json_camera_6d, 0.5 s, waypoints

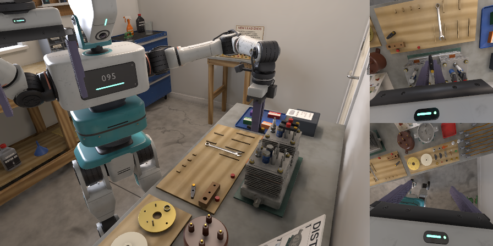R -280 -48 490, 5 87 50, -83 31 -46, 128. L 249 13 840, 3 86 50, 55 -44 71, 14. Base. Camera 652, -5 -86 -50
{"right": {"position": [-0.280, -0.048, 0.490], "rotation": [0.549, 0.395, -0.737, -0.835, 0.308, -0.457], "gripper": 0.128}, "left": {"position": [0.249, 0.013, 0.840], "rotation": [-0.835, -0.253, 0.488, 0.549, -0.437, 0.713], "gripper": 0.014}, "base": [0.000, 0.000, 0.000]}

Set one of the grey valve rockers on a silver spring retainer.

{"right": {"position": [-0.280, -0.048, 0.490], "rotation": [0.549, 0.396, -0.736, -0.834, 0.310, -0.456], "gripper": 0.128}, "left": {"position": [0.293, 0.038, 0.747], "rotation": [-0.842, -0.237, 0.485, 0.538, -0.443, 0.717], "gripper": 0.000}, "base": [0.000, 0.000, 0.000]}
